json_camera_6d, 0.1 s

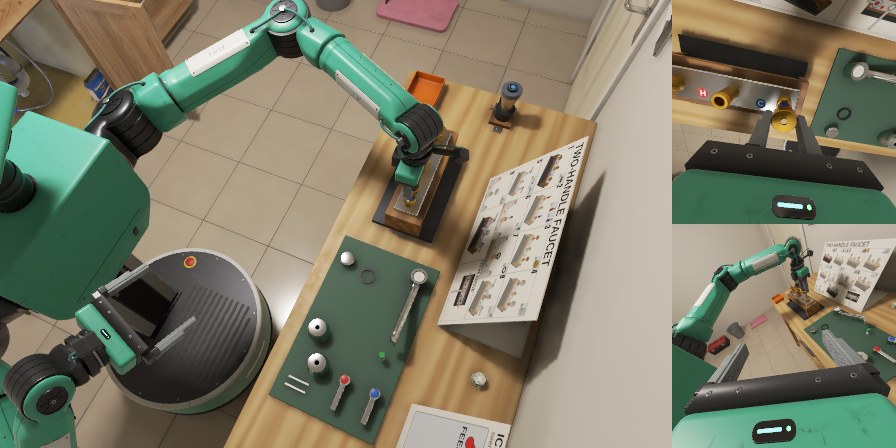R -280 121 809, 63 -51 59, 70 70 -15, 110. L 170 -87 1110, 7 44 89, -39 84 -38, 36. Base. Camera 1937, -7 -44 -90
{"right": {"position": [-0.280, 0.121, 0.809], "rotation": [0.336, -0.503, -0.796, 0.699, 0.700, -0.148], "gripper": 0.110}, "left": {"position": [0.170, -0.087, 1.110], "rotation": [0.916, 0.324, -0.236, -0.394, 0.837, -0.380], "gripper": 0.036}, "base": [0.000, 0.000, 0.000]}

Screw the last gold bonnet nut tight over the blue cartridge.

{"right": {"position": [-0.281, 0.120, 0.809], "rotation": [0.335, -0.504, -0.796, 0.699, 0.700, -0.149], "gripper": 0.110}, "left": {"position": [0.170, -0.085, 1.114], "rotation": [0.916, 0.324, -0.236, -0.394, 0.837, -0.379], "gripper": 0.026}, "base": [0.000, 0.000, 0.000]}
